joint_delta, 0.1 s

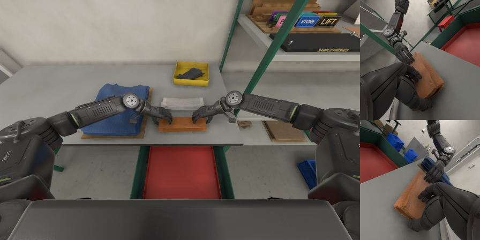R joints 73 48 -96 93 123 -42 -71, 485 -111 160, 4 19 -98, -1 98 19, 54, tips 12 6 104, 17 73 106, 3 73 105, -10 73 102, -23 75 92. L joints 63 46 -82 95 110 -46 -61, 479 86 160, 4 -18 -98, 0 98 -18, 53, tips 12 -7 105, 18 -73 105, 3 -73 105, -11 -73 102, -24 -75 92. Torso joints 663. Base. Head 0 54. Camera 124 0 685, 58 0 -81, 0 -100 0

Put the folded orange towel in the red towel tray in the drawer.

R488497508493510502485482t501506500i500497500m501495500r500495500l500496500 L488496507491512505482482t500496500i500505500m500505500r500505500l500505500 B500500500
